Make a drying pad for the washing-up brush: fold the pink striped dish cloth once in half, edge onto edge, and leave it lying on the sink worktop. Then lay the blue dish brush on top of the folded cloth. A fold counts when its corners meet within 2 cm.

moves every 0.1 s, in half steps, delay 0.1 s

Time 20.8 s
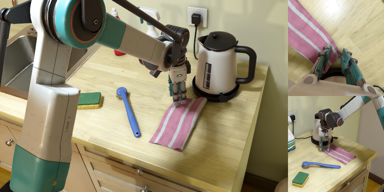C543 R508695452500600500484500599040e455564373

R491504529
R490500537
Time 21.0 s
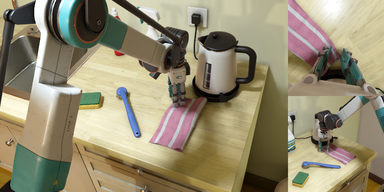C543 R507697453500600500484500599040e456566375

R490500539
R493500529
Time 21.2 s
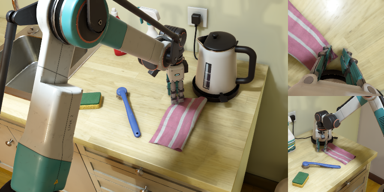C543 R506698457500600500484500599040e456567377

R496504515
R499492504
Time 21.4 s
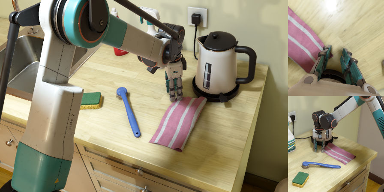C543 R505698462500600500484500599040e456569379

R500466498
R504444490502500500510
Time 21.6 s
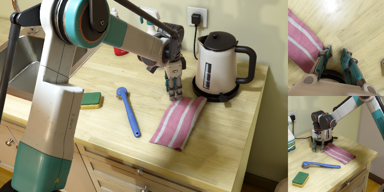C543 R505698462500600500484500599040e456569380

R509426483
R518418475
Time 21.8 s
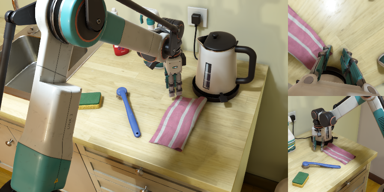C543 R505692462500600500484500599040e454566377

R523420467
R526432466
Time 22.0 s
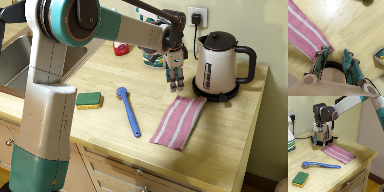C543 R507683460500600500484500599050e453562372

R523444469
R516462478
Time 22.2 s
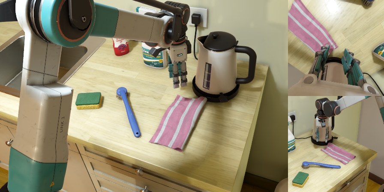C543 R510676456500600500484499599050e451559367

hold
R501496496
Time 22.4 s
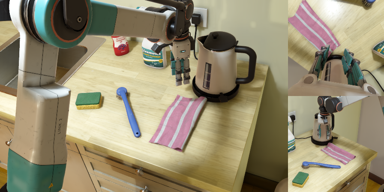C543 R511672454500600501484499599050e451558365

hold
hold
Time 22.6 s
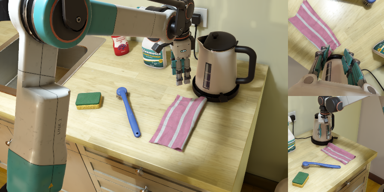C543 R512671454500600500484499599050e451558365

R485500496500486500500
R471504493500472500500
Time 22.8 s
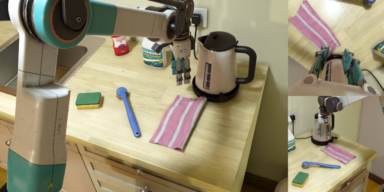C543 R512671454500600500484500599050e451558365

R462504494500466498500
R460506494500464500500
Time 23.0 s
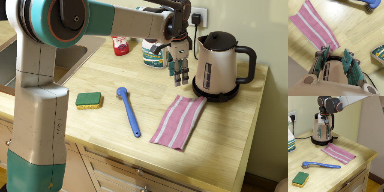C543 R509672453500600500474500596050e449557364

R460508494500462500500
R462506494500462500500
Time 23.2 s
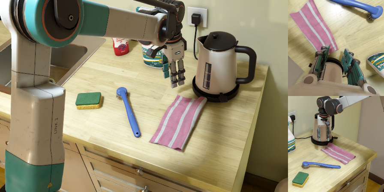C543 R504673453500600500461500592050e447556363

R460506494500462500500
R461506492500464500500
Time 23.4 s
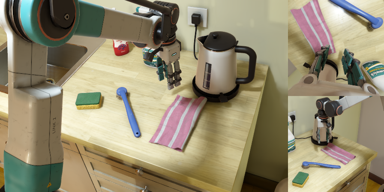C543 R500674452500600500448500585050e446555363

R461506492500464500500
R460506494500462502500
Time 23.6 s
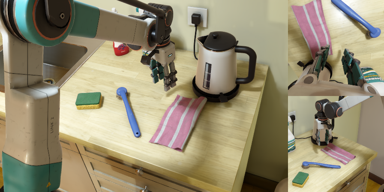C543 R496675452501600500436500577050e444555362

R460506494500462502500
R460506494500464500500
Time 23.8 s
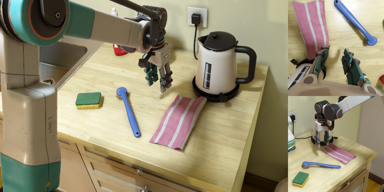C543 R491676451500600500426500567050e442554362

R461506492500464500500
R463506492500464500500
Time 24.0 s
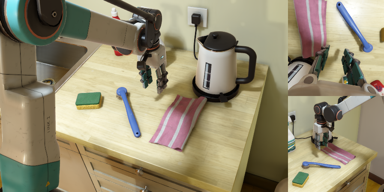C543 R487677451500600500417500556050e441553361

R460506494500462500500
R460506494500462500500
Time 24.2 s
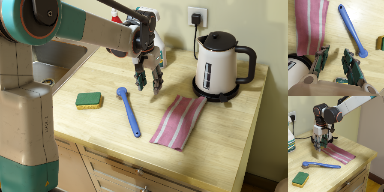C543 R483678451501600500410500543050e439553361

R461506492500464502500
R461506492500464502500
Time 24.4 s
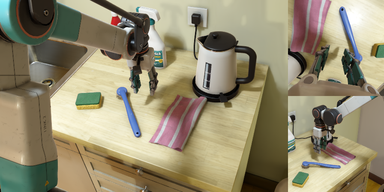C543 R478679450501600500404501529050e438552360

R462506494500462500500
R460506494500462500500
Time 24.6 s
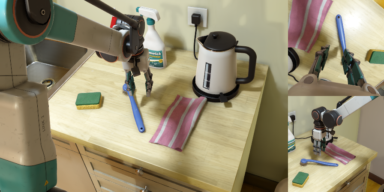C543 R474680449500600500401500516050e437552360

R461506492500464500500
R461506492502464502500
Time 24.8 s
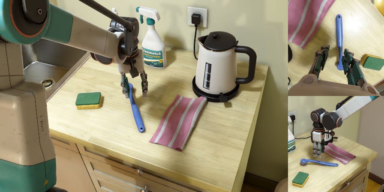C543 R469681449501600500400501501050e435552360

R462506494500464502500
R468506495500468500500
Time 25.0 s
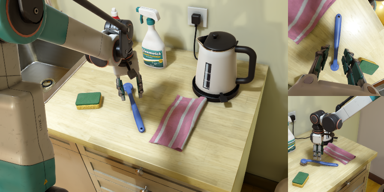C543 R466682449501600500400501491050e434551359

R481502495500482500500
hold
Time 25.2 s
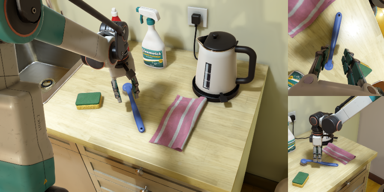C543 R461683448500600500403500475050e433551360

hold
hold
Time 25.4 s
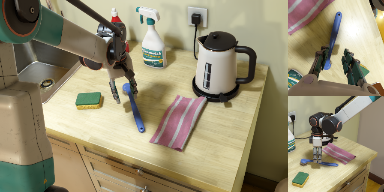C543 R460683448500600500404500472050e432551359

R510510512
R519524521500504500500
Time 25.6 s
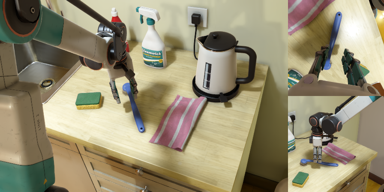C543 R460683448500600500404500472050e433551359

R521536523
R516542517502504500500
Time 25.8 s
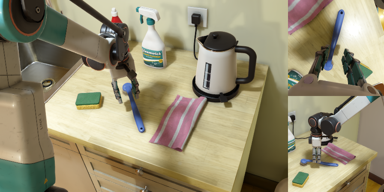C543 R462686451500600500404500474050e434553363

R509538506
R504528499
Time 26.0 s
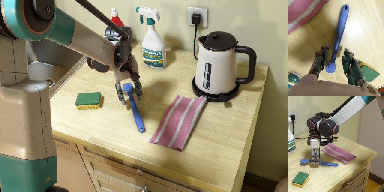C543 R464690453500600500403500474050e436556368

R501514496
hold
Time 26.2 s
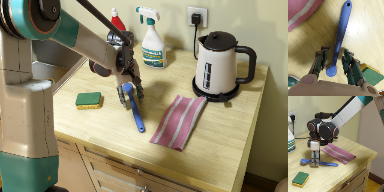C543 R465695453500600500403500475050e437557371

hold
R500496498500500500460
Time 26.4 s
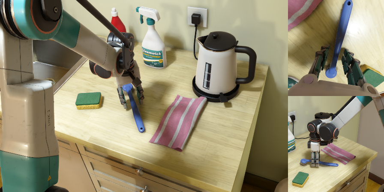C543 R465696453500600501403500475050e437557371

R500498498500500500460
R500498498500500500460
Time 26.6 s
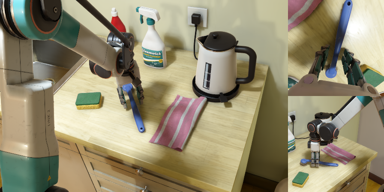C543 R465696453500600500403500475050e437557371

R500496498500500500474
hold
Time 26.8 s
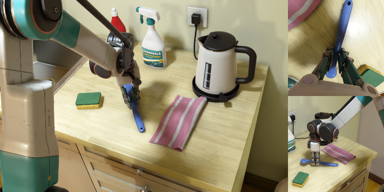C543 R465696453500600500403500475018e437558371

hold
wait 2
R501480496
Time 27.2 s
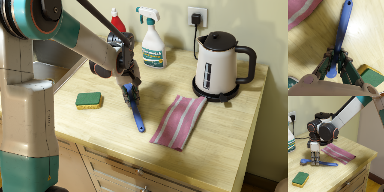C543 R465696453500600500403500475018e437558371

R503460494500502500500
R516442488500510500500
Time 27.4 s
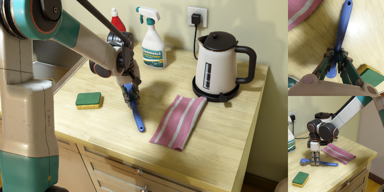C543 R465694453500600500403500475018e437557370

R531436483500518500500
R549452473500526500500
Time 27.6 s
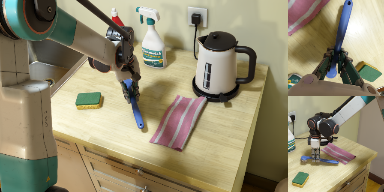C543 R466688453500600500402500479018e436555366

R564474466500534500500
R573488461500536500500
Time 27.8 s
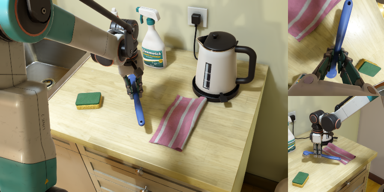C543 R471683450500600500401500488018e437553362

R575494461500536498500
R575496461500536498500
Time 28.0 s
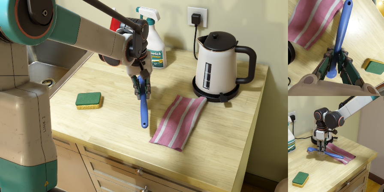C543 R479682446499600500400499502018e439552359

R573498461500536500500
R573500459500534500500
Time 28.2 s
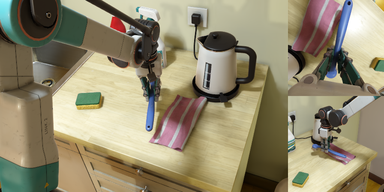C543 R487682442500600500401500516018e441552358

R573506461500534498500
R562522467500530498500
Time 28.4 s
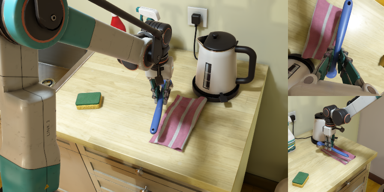C543 R495682438499600500404499529018e444552357

R546538475500522500500
R527544486498512500500
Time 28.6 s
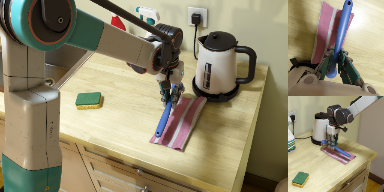C543 R503684434500600501408499540018e447554358

R511540492
R503530496
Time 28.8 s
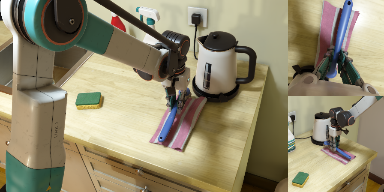C543 R506690433499600500411499545018e451556360

R498520498
R498510498
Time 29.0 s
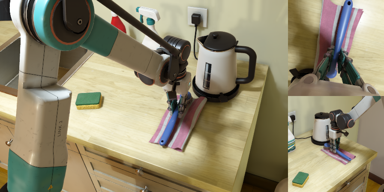C543 R507694432500600500411500545018e453557362

hold
hold
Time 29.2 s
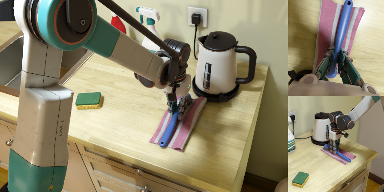C543 R506695432500600500411500545018e453558363

R500498498502500500528
hold
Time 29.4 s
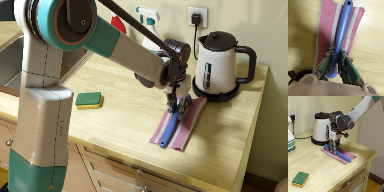C543 R506695432500600500411500545018e453558363

hold
R498496498
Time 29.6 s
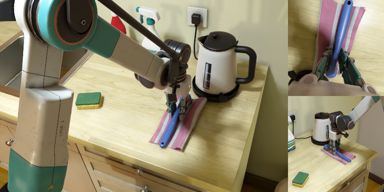C543 R506695432500600501411499545037e453558363

hold
hold
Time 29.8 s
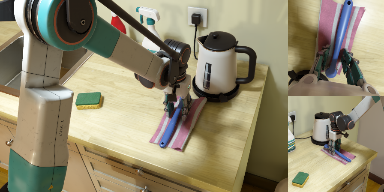C543 R506695432500600501411499545046e453558363

R500494498
R500480498
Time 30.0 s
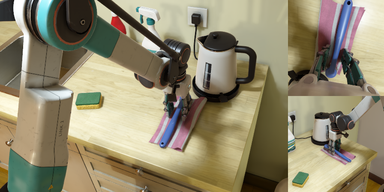C543 R506695432500600501411499545046e453558363

R496464497
R488444498
